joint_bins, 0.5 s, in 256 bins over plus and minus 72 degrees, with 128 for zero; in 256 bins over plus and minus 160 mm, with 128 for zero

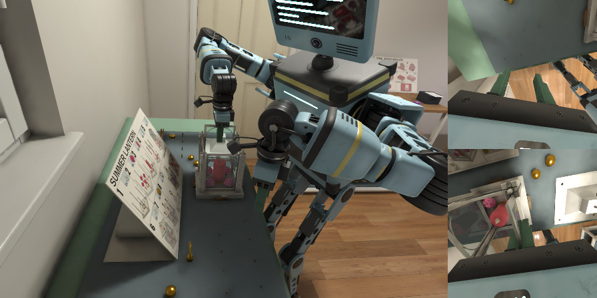R joints 135 32 -111 119 -73 74 -77, 390 -114 1035, -1 0 -100, -37 -93 0, 2. L joints 119 52 -85 102 98 -101 2, 483 279 1092, 0 0 -100, -76 -65 0, 47. Torso joints 461. Base. Camera 827 648 1514, -45 -73 -51, -88 47 8

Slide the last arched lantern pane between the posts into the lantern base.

121 127 123 129 118 122 131 1 128 128 128 128 128 128 128 109 128 128 128 128
